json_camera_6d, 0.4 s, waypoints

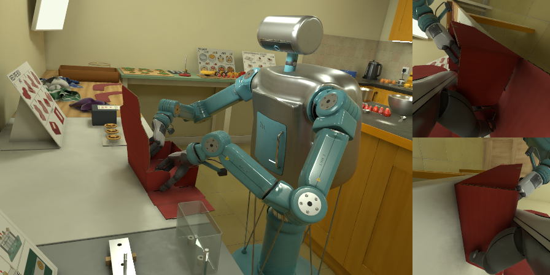R -237 62 1114, -75 65 -10, 44 38 -82, 4, tips 16 37 123, 23 56 123, 4 56 125. L -136 141 935, -62 78 -6, 50 34 -80, 25, tips 15 -28 124, 19 -68 125, 4 -67 125. Base. Camera 458, 10 -94 -31
{"right": {"position": [-0.237, 0.062, 1.114], "rotation": [0.492, 0.660, 0.569, 0.437, 0.378, -0.816], "gripper": 0.004, "thumb": [0.016, 0.037, 0.123], "index": [0.023, 0.056, 0.123], "middle": [0.004, 0.056, 0.125]}, "left": {"position": [-0.136, 0.141, 0.935], "rotation": [0.601, 0.529, 0.599, 0.499, 0.337, -0.798], "gripper": 0.025, "thumb": [0.015, -0.028, 0.124], "index": [0.019, -0.068, 0.125], "middle": [0.004, -0.067, 0.125]}, "base": [0.000, 0.000, 0.000]}

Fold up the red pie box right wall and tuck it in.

{"right": {"position": [-0.243, 0.077, 1.122], "rotation": [0.470, 0.672, 0.572, 0.437, 0.386, -0.812], "gripper": 0.009, "thumb": [0.017, 0.035, 0.123], "index": [0.024, 0.058, 0.123], "middle": [0.004, 0.058, 0.126]}, "left": {"position": [-0.138, 0.152, 0.936], "rotation": [0.616, 0.522, 0.590, 0.504, 0.315, -0.804], "gripper": 0.024, "thumb": [0.015, -0.028, 0.124], "index": [0.021, -0.067, 0.125], "middle": [0.004, -0.067, 0.125]}, "base": [0.000, 0.000, -0.001]}
